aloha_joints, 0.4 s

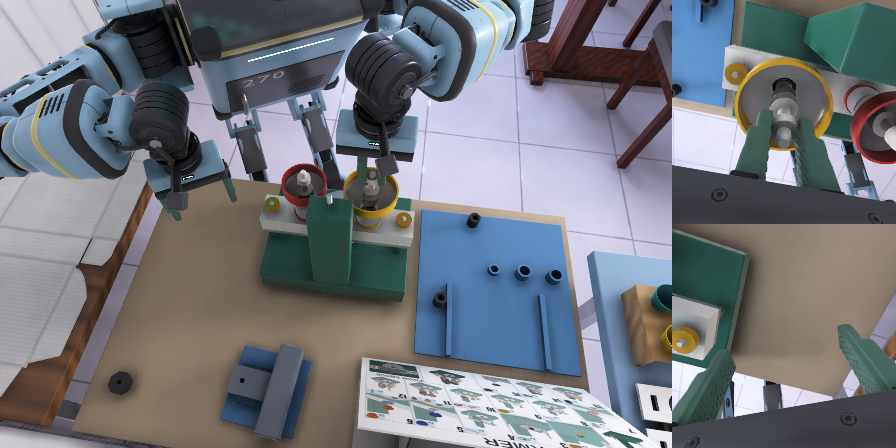R joints 132 59 -81 130 106 -100 72, 387 -243 241, 0 1 -100, 0 -100 -1, 88. L joints 143 16 -89 90 110 -97 44, 488 29 305, 0 0 -100, -51 -86 0, 21. Torso joints 335. Base. Camera 859 -180 871, -47 18 -86, 38 93 -1
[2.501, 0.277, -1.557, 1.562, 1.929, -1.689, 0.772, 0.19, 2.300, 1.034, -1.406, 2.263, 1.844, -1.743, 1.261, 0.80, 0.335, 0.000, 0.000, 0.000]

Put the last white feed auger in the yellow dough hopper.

[2.484, 0.282, -1.564, 1.579, 1.913, -1.674, 0.780, 0.00, 2.300, 1.034, -1.406, 2.263, 1.844, -1.743, 1.261, 0.80, 0.335, 0.000, 0.000, 0.000]
